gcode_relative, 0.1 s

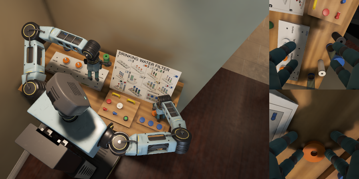R 443 -305 16, 0 0 -100, -72 -70 0, 54, tips 19 -35 131, 19 35 131, -19 27 131, -19 -27 130. L 341 99 311, 0 0 -100, -90 -43 0, 60, tips 19 38 131, 19 -38 131, -19 -38 131, -19 38 131. Base. Camera -59 -314 1322, 39 16 -91, 52 -85 8

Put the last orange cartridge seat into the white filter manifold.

T1 G91 G1 X0.1 Y0.1 Z8.2 A0.0 B0.0 C0.0 S53.8
T2 G91 G1 X0.0 Y0.0 Z0.0 A0.0 B0.0 C0.0 S60.0
